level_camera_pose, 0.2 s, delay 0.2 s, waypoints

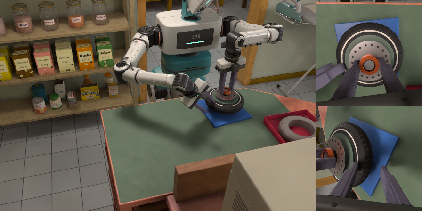R 243 888 1136, 55 75 38, -61 67 -43, 52. L 330 839 1193, 0 100 0, 91 0 41, 44. Base. Camera 965, 1 62 79, 100 -1 0
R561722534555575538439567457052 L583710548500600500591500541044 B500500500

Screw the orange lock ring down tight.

R561724533553577536437564456051 L583710548500600500594500466030
